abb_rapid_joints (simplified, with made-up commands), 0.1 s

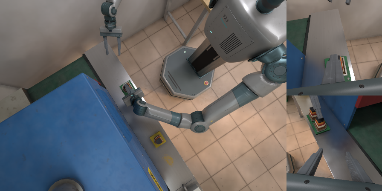R joints 35 69 -49 104 94 -45 -37, 593 -344 135, 39 56 -73, 82 -57 0, 68. L joints 50 13 -59 77 78 -62 -45, 640 -119 84, 1 -71 -71, -100 0 -1, 0. Torso joints 727. Base. Camera 640 79 1143, -6 -8 -100, -84 54 1
T_ROB_R: MoveAbsJ [34.6,68.7,-49.1,104.4,94.1,-44.9,-36.7], v10, fine, tool0;
T_ROB_R: g_MoveTo 68.3;
T_ROB_L: MoveAbsJ [49.8,12.9,-59.4,76.7,77.6,-62.4,-45.5], v10, fine, tool0;
T_ROB_L: g_MoveTo 0.0;
Set_torso [726.7];
Set_base [0.0,0.0,0.0];

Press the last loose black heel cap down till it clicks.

T_ROB_R: MoveAbsJ [34.7,69.0,-49.0,104.9,94.0,-44.9,-36.3], v20, fine, tool0;
T_ROB_L: MoveAbsJ [50.9,13.0,-59.8,78.4,76.3,-63.8,-42.5], v80, fine, tool0;
T_ROB_L: g_MoveTo 0.5;
Set_torso [725.8];
Set_base [0.1,0.1,0.0];
